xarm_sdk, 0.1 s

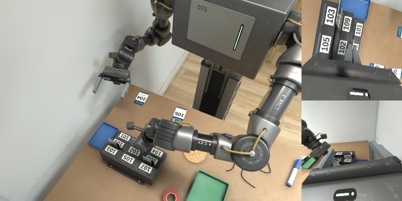R 422 -285 232, 93 37 -7, 37 -93 3, 110. L 479 -104 94, 8 -49 -87, -99 -15 0, 0. Base. Camera 783 219 964, -47 -37 -80, -59 80 -3
right.set_servo_cartesian([421.6, -285.5, 231.9, 155.3, -85.6, 46.2])
right.set_gripper_position(850)
left.set_servo_cartesian([478.7, -103.8, 93.6, -179.9, -29.9, -81.6])
left.set_gripper_position(3)
base.move(0.0, 0.0, 0.0)

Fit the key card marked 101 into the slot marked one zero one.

right.set_servo_cartesian([421.5, -285.5, 231.9, 155.2, -85.6, 46.4])
left.set_servo_cartesian([479.2, -106.5, 118.5, -179.9, -29.8, -81.6])
left.set_gripper_position(0)
base.move(0.1, 0.0, 0.0)
